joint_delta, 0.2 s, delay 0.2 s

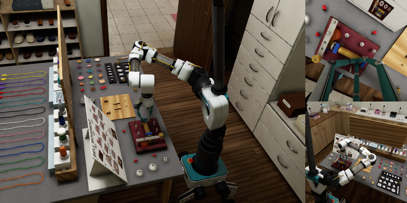R joints 120 38 -90 115 -75 94 -13, 450 -67 85, 0 0 -100, 0 -100 0, 0, tips 0 -2 198, 4 3 199, -3 4 199. Torso joints 173. Base. Camera 758 982 1228, -23 -71 -67, -96 26 6

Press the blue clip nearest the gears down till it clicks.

R500381494442504476562543t500519492i474484486m526484486 B500500500
